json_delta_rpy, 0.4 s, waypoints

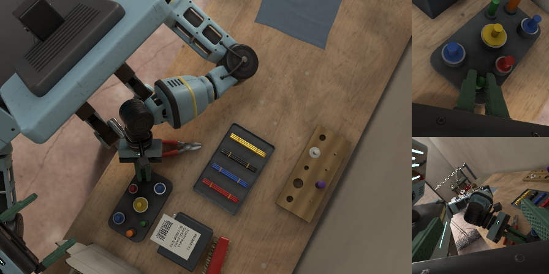R 391 -270 317, 12 99 -7, 91 -14 -39, 110. L 414 -93 46, 45 -47 -76, -70 -71 3, 13. Camera 579 -19 1055, -12 13 -99, 71 70 1

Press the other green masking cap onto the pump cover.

{"right": {"position": {"x": 0.0, "y": 0.3, "z": -0.1}}, "left": {"position": {"x": 0.6, "y": 0.7, "z": 4.9}, "rotation": {"roll": 0.0, "pitch": -0.6, "yaw": 0.4}, "grip": 0.26}}
